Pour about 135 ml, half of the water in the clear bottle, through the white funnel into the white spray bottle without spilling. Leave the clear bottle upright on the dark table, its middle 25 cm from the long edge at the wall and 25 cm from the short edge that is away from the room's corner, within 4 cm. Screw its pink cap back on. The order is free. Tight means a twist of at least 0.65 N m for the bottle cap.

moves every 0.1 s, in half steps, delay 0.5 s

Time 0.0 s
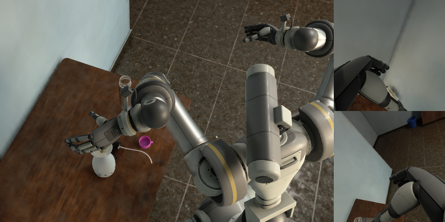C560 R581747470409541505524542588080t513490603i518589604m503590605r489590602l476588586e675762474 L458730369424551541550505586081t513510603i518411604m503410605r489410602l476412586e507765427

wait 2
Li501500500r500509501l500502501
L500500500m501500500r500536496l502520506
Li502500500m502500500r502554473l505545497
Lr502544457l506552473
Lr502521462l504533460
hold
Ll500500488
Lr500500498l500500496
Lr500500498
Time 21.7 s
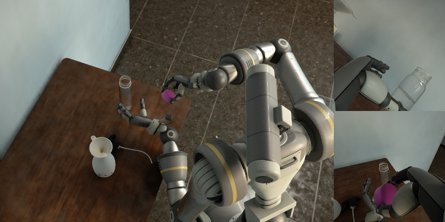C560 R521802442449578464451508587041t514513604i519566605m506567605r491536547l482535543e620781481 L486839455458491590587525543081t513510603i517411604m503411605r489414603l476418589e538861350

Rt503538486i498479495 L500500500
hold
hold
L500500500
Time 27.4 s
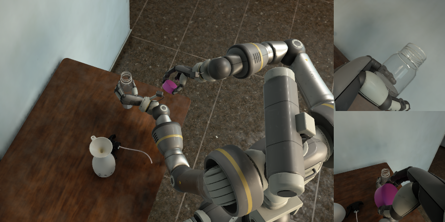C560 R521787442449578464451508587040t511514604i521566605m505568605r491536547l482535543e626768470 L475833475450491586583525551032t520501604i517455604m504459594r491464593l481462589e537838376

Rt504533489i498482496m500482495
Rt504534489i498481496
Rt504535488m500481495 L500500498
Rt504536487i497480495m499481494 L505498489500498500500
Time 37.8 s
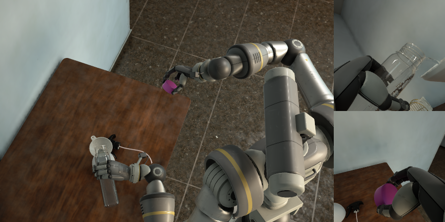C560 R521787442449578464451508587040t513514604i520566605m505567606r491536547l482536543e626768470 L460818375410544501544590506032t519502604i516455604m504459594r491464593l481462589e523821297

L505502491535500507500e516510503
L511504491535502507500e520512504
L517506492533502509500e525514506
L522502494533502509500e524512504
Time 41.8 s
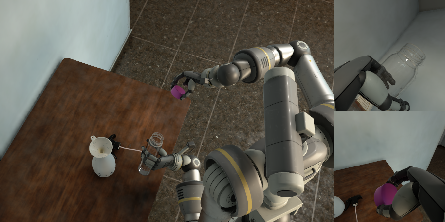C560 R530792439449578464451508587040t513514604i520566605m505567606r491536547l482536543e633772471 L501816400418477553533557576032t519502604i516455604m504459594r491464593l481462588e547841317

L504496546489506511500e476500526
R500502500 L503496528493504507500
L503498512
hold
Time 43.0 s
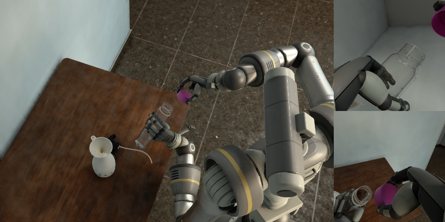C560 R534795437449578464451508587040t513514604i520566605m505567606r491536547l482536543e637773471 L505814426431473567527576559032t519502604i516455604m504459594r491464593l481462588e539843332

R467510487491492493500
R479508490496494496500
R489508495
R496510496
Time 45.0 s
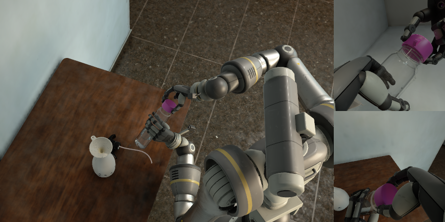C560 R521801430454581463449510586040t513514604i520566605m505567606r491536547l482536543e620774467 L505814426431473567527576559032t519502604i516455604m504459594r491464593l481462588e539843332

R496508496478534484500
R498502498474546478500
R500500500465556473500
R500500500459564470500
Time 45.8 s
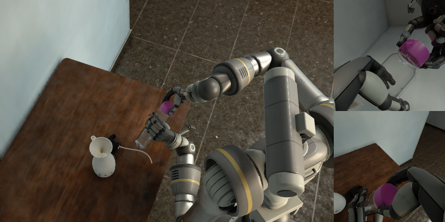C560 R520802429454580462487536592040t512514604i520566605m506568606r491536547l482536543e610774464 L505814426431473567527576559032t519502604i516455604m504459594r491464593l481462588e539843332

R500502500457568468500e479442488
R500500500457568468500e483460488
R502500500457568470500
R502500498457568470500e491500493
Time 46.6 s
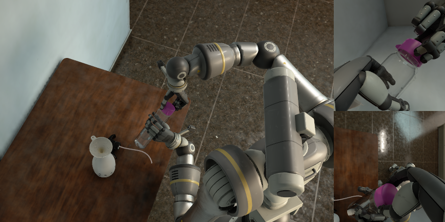C560 R520803430452579461581557515040t512514604i520566605m506568606r491536547l482536543e598758457 L505814425431473567527577559032t519502604i516455604m504459594r491464593l481462589e538843332

R502500498457568468500
R500500498459568468500
R500500498459570470500e542530524
R502500498459570470500
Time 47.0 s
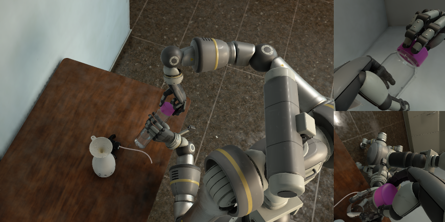C560 R520803430451578462584530455040t512514604i520566605m506568606r491536547l482536543e598763457 L505814426431473567527576559032t519502604i516455604m504459594r491464593l481462589e539843332

R502500498457568468500
R500500498457568468500
R500500498459568468500
R500500498459568468500
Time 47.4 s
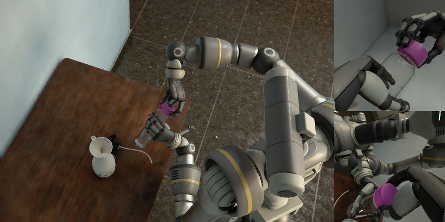C560 R520803429450578463550491414040t512514604i520566605m506568606r491536547l482536543e605770461 L505814426431473567527576559032t519502604i516455604m504459594r491465593l481462588e539843332

R500500498459570470500
R500500498459568470500
R500498500463560473500
R498498500470552477500t508544480
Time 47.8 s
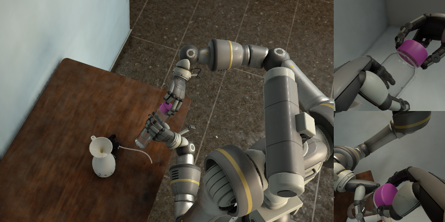C560 R520803429451579464495456410040t512514604i520566605m506568606r491536547l482536543e618776466 L505814426431473567527576559032t519502604i516455604m504459594r491465593l481462588e539843332

R498500500476540482500
R498500500483528488500
R500500500491514493500
R500500500498504498500
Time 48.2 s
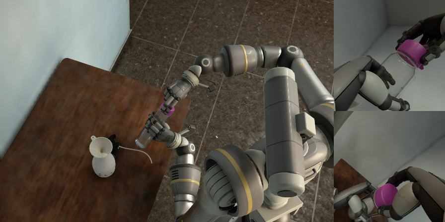C560 R520803429451580465445440442040t511514604i520566605m506568606r491536547l482536543e629774470 L505814426431473567527576559032t519502604i516455604m504459594r491465593l481462588e539843332

hold
hold
Rt503524494i499488498m499488497
Rt499500500i500499500m500499500
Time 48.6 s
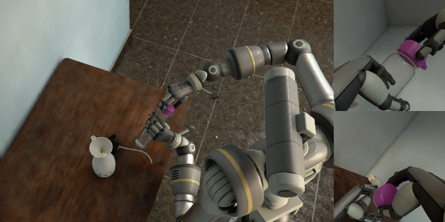C560 R520803429451580465428441464040t513514604i520566605m505567606r491536547l482536543e632768471 L505814426431473567527576559032t519502604i516455604m504459594r491465593l481462588e539843332

Rt500499500i500501500m500501500
hold
Rt501501500i500501500m500501500
Rt501500500i500501500m500501500
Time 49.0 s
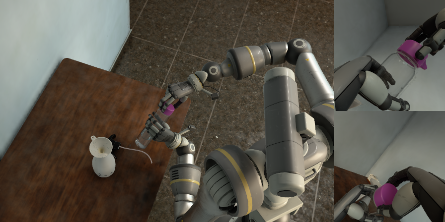C560 R520803429451580465428440464041t513513604i520566605m505568606r491536547l482536543e632768471 L505814426431473567527576559032t519502604i516455604m504459594r491465593l481462588e539843332

Rt501497499i500505500m500505500
Rt501492500i500508500m500508500r500500501l500500502
Rt500491500i500510500m500510500r500498505l500499503
Rr500499504l501498505
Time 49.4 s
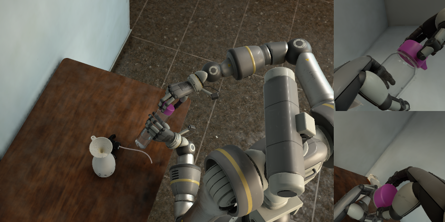C560 R520803429451580465428440464045t512510604i520568606m505569606r491536547l482536543e632768471 L505814426431473567527576559032t519502604i516455604m504459594r491465593l481462588e539843332

Rt500497500i500503499m500503499r501498504l500499503
Ri500499499m500499499r500499504l501498503
R502496502t500501500i500498500m500498500r500499504l501499503
R507488505m500497500r500500503
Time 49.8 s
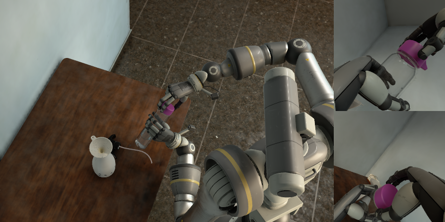C560 R520803429451580465428441464060t513504604i520575606m505577606r491535548l481535544e632768471 L505814426431473567527576559032t519502604i516455604m504459594r491465593l481462588e539843332

R509484507502492504500
R509482509509478509500
R507488509522458516500
R505492506537436529500
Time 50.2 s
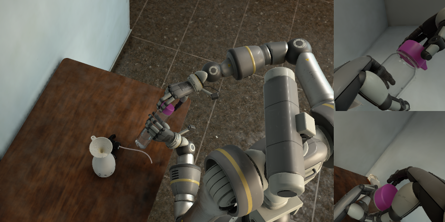C560 R520803429451580465428441464064t513501604i520577605m505579605r492533554l482533549e632768471 L505814426431473567527576559032t519502604i516455604m504459594r491465593l481462588e539843332

R500498500545424536500
R500502500550420538500
R500500498550420538500
R502500498549420536500
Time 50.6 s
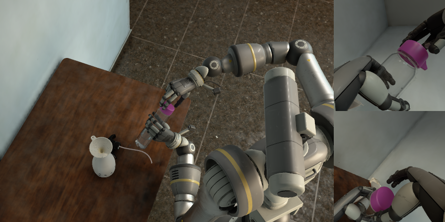C560 R522799431452580463440440448062t513502604i520577605m505577605r492534555l482533550e632772470 L505814426431473567527576559032t519502604i516455604m504459594r491465593l481462588e539843332

R502500500549418536500
R500500500550418538500
R500500500550418538500e445452475
R502500500549420536500
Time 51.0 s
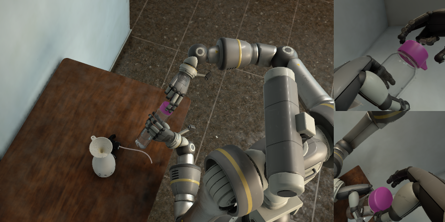C560 R522799431451579463500458409062t513502604i520577605m505577605r492534555l482533550e618775466 L505814426431473567527576559032t519502604i516455604m504459594r491465593l481462588e539843332

R502500500550420538500
R500500498550420538500
R500498498550420538500
R500500500550420538500
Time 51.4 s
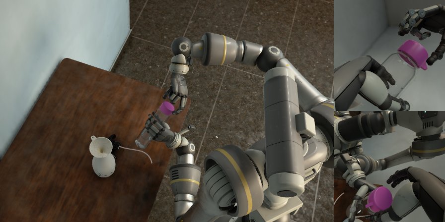C560 R522799431452579463562502422062t513502604i520577605m505577605r492534555l482533550e603766461 L505814426430473567527576559032t519502604i516455604m504459594r491465593l481462588e539843332

R500500500547420536500
R500500500547420536500
R500500500550418538500
R502500500550418538500
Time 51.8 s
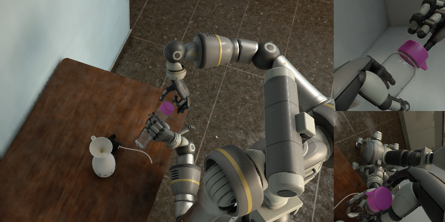C560 R522799431452579463587544480062t513502604i520577605m505577605r492534555l482533550e599758458 L505814426431473567527576559032t519502604i516455604m504459594r491465593l481462588e539843332

R500498500548420538500e540476518
R500500500548420538500
R500500500548420538500
R500498500548420538500
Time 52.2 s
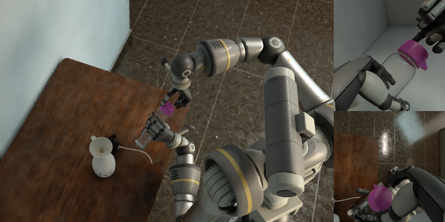C560 R522799431452580463562560550062t513502604i520577605m505577605r492534555l482533550e603751459 L505814426431473567527576559032t519502604i516455604m504459594r491465593l481462588e539843332

R500500500548424538500
R500502500545428534500
R496506498535444527500
R491514495518468516500
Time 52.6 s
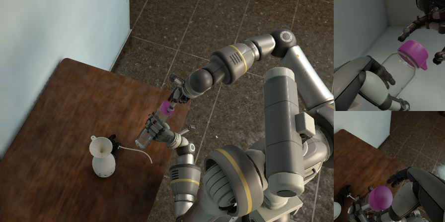C560 R522799431452580463499542591062t513502604i520577605m505577605r492534555l482533550e612748464 L505814426431473567527576559032t519502604i516455604m504459594r491465593l481462588e539843332

R489518491507488505500
R489514493502498502500
R494510497
R498504498500500500500
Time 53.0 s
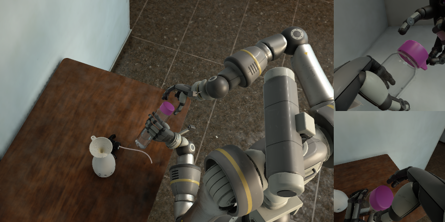C560 R522800431452580463445505583062t513502604i520577605m505577605r492534555l482533550e623752468 L505814426431473567527576559032t519502604i516455604m504459594r491465593l481462588e539843332

Re498492498
R500500500
hold
Rt500505500i500497500m500496500
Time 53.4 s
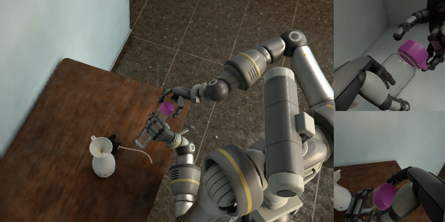C560 R520803429452580463440501580062t513502604i520577605m505577605r492534555l482533550e621755468 L505814426431473567527576559032t519502604i516455604m504459594r491465593l481462588e539843332

Rt500506500i500495500m500495500
Rt500506500m500495500
Rt500505500i500495500m500495500
Rt500505500i500495500m500495500
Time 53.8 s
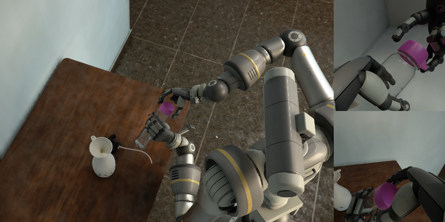C560 R520803429452580463440501580062t513502604i520577605m505577605r492534555l482533550e621754468 L505814426431473567527576559032t519502604i516455604m504459594r491465593l481462588e539843332

Rt500505500i500495500m500495500
Rt500504500i500495500m500498500
Rt500507500i499496500m500497500
Rt501525495i498488498m500488497r500500498l500500498
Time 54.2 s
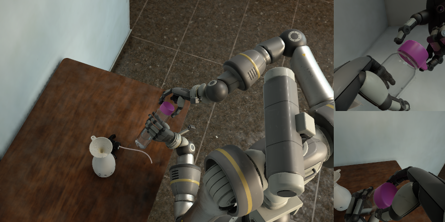C560 R520803429452580463440501580050t513508604i520571605m505571605r492534555l482533550e621754468 L505814426431473567527576559032t519502604i516455604m504459594r491465593l481462588e539843332

Rt503540486i498480496m500480494
R500500498496506498500t504543482i498477494m499478492r500500497
R500502498491514493500t505543482i498475494m499476492l501500498
R498502498485524487500r500500498
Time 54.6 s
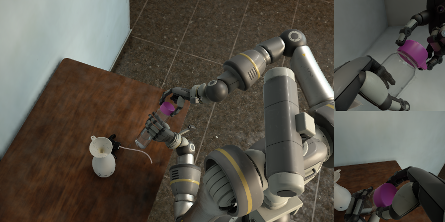C560 R520803429452580463440501580044t513511604i520568606m505569605r492534555l482533550e621754468 L505814426431473567527576559032t519502604i516455604m504459594r491465593l481462588e539843332

R498502500478536484500r500500498l501500498
R500502500472548478500t506543481r500500498l500500498
R500502500465556473500
R498502498463562471500r500500498l500500498
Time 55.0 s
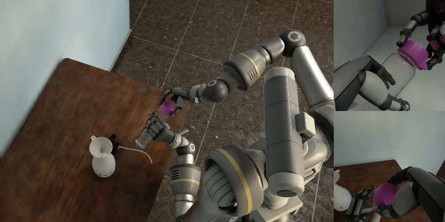C560 R520803429452579463444505583040t512514604i521567605m505568605r492533553l482533548e620754468 L505814426431473567527576559032t519502604i516455604m504459594r491465593l481462588e539843332

R500502498461564469500
R500502498461562469500
R500502500463562469500r500501499l500501499
R500502500463562471500e466506481
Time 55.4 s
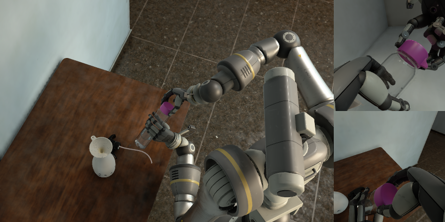C560 R520803429452579463478530593040t512514605i521566605m505567605r492533550l482533545e613753465 L505814426431473567527577559032t519502604i516455604m504459594r491465593l481462588e539843332

R500502498461564471500
R500502498461564469500
R500502500461562469500r499501499l500501499
R500504498461562471500
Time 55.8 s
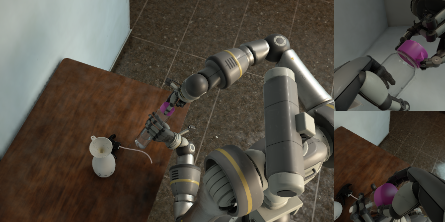C560 R520803429452580463532555577040t512514605i521566605m505567605r492533549l482533544e604754461 L505814426431473567527577559032t519502604i516455604m504459594r491465593l481462588e539843332

R500502498461562471500e487506491
R500502498461562471500
R500502498463562471500r500501499
R500502500465558473500
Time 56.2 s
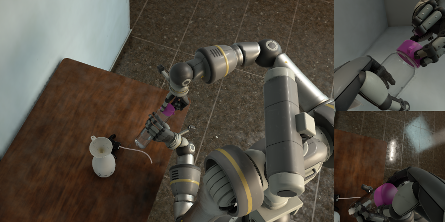C560 R519803429452580463573559533040t512514605i521566605m505567605r492534548l482534543e598757457 L505814425431473567527576559032t519502604i516455604m504459594r491465593l481462588e539843332

R500502500468552477500
R500502498474540480500e506514503
R500500498481530486500
R500502498489518491500
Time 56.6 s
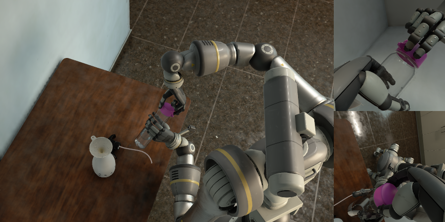C560 R520803429452580463588543478040t512513605i521566605m505567605r491535547l482535543e596761456 L505814425431473567527576559032t519502604i516455604m504459594r491465593l481462588e539843332

R500502498496506496500
hold
hold
R500502498485526487500t507544480
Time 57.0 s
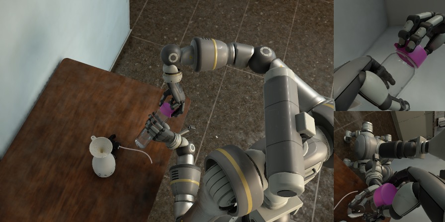C560 R519803429452580463580522444040t512513605i521566605m505567605r491536547l482535542e597764457 L505814425431473567527576559032t519502604i516455604m504459594r491465593l481462588e539843332

R500502498468554475500
R500502500461562471500
R500500498464558475500
R498500498476536484500
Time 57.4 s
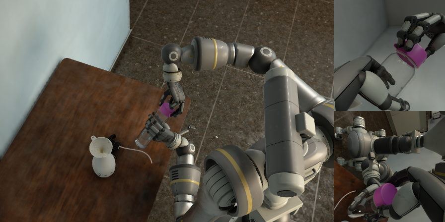C560 R519803429452580463578519440040t512513605i521566605m505567605r491536547l482535542e598765457 L505814425431473567527576559032t519502604i516455604m504459594r491465593l481462588e539843332

R498500498491514495500t517544480m499475491
hold
Rt520545480i495479494
R498500498498504498500t521545480
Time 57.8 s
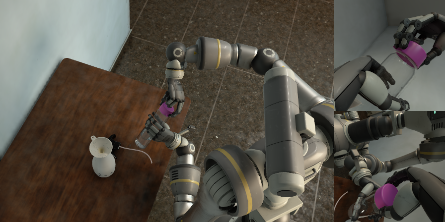C560 R520804429452580463547488413039t505514604i522564605m506568605r491536547l482535542e604771461 L505814425431473567528576558032t519501604i516455604m504459594r491465593l481462588e538843331

R498500498489518493500
R498500498481534486500t522545479
R498500500476542482500
R498500500476542482500i494478493
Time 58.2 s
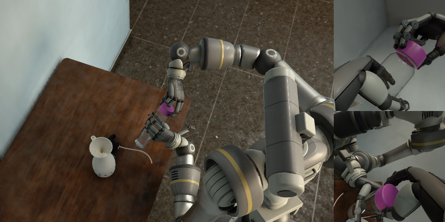C560 R520804429452580463542483411039t503514603i523563605m508568605r491536547l482535542e605772461 L505814425431474568528576558032t519501604i516455604m504459594r491465593l481462588e538843331

R498500500485528489500
hold
hold
R496502500491516495500
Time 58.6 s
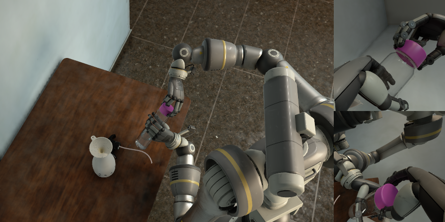C560 R520804429453580463522470407039t506513604i523563605m508567605r491536547l482535542e610775463 L505814426431474568529576558029t517499604i516455604m504461593r491467592l481463588e538843331

R496502500487526491500i494477493
R496500502491520493500m495474490
R496500502496512496500
hold
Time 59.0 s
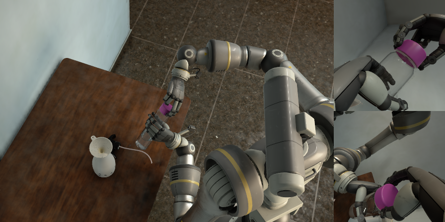C560 R520804428453580462511463408039t505514604i523563605m509567605r491536547l482535542e612776464 L505814426432475568529576558029t517499604i516455604m504461593r491468591l481463588e538843331

Rm499475491
Rt518537487i495482495m499481494
Rt507513499i498494499m499493499
Rt500499500i500501500m499500500
